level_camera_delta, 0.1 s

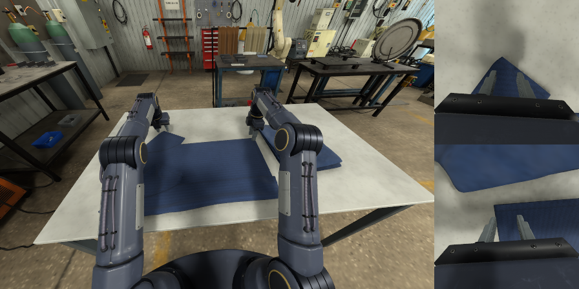R 188 494 599, -1 100 0, 13 0 -99, 41. L -304 492 649, -5 93 35, 99 0 14, 41. Base. Camera 1338, 0 68 73, 100 0 0

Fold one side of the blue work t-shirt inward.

R499503507500500499500 L495504511502500500500 B500500500
